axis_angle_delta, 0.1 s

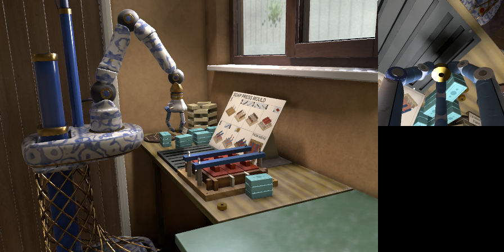R 389 -42 116, 0 3 -100, -21 98 3, 26, tips 0 -20 146, 18 11 146, -18 11 146. Base. Camera -87 -1509 468, 33 92 -21, 94 -35 -4

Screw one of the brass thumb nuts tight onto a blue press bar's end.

position: -1.2 -5.6 0.6; rotation: -0.56 0.17 0.81 1.0; gripper: 1.1; thumb: 0.0 0.9 -0.3; index: -1.1 -0.7 -0.5; middle: 1.1 -0.7 -0.5
base: 0.0 0.0 0.0
